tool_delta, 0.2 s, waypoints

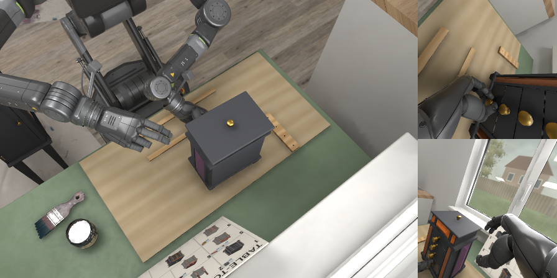R -118 799 389, 61 79 2, 71 -53 -47, 60, tips 15 9 125, 24 84 125, 7 84 126, -10 40 66, -22 39 59. L 20 1038 501, 52 21 -83, -49 -72 -49, 7, tips 25 -35 123, 24 -59 126, 6 -56 125, -10 -40 58, -21 -39 53. Base. Camera 1887, 1 90 43, 100 -1 0

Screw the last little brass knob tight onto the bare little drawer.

R500500500500500500501t500500500i500500500m500500500r500500500l500500500 L501501502504503518493t490486496i498511496m500505498r500499499l500499499 B500500500
